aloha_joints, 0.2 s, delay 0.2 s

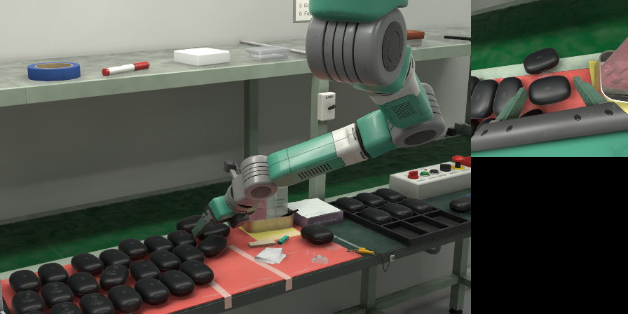R joints 69 65 -121 98 13 -37 -113, 545 -73 31, 70 8 -71, 12 -99 0, 92. Torso joints 192. Camera -801 718 639, 81 -51 -27, -53 -85 0
[1.196, 1.133, -2.113, 1.713, 0.223, -0.641, -1.974, 0.84, 0.192]

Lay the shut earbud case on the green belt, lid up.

[1.193, 1.128, -2.117, 1.704, 0.214, -0.636, -1.968, 0.84, 0.191]
